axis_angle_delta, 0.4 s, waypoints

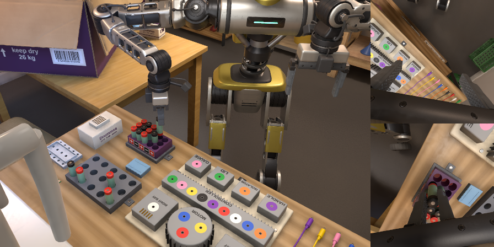R 286 -319 121, 0 0 -100, 98 17 0, 20. L 391 99 322, 0 0 -100, 0 100 0, 110. Base. Camera 1165 -178 797, -79 -5 -62, -8 100 1

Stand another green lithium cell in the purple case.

right position: 0.0 -0.1 -0.7; rotation: 0.32 -0.05 0.95 0.5; gripper: 1.4
left position: 0.0 0.0 0.0
base: 0.0 0.0 0.0
